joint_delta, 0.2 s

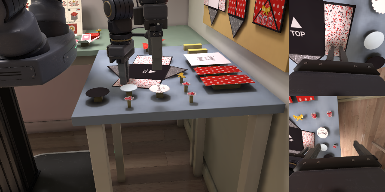R joints 16 26 2 100 -26 52 1, 449 -344 141, 0 0 -100, 0 -100 0, 110. L joints -52 70 -8 88 -9 39 39, 366 -154 13, 0 0 -100, -29 -96 0, 16. Torso joints 534. Camera 399 -920 313, 3 90 -43, 100 -6 -4

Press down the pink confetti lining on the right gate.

R500499500500500501500500 L499482501502501516497500
